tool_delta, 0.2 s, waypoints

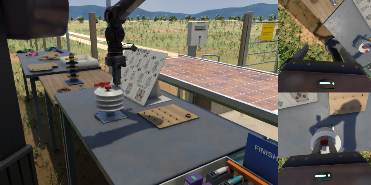R -103 274 987, 0 100 0, 48 0 -88, 24. L -527 -4 1223, 0 100 0, 94 0 -34, 110. Base. Camera 440, 0 32 95, 100 0 0

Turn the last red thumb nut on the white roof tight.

R500501501500500524476 L500500500500500500500
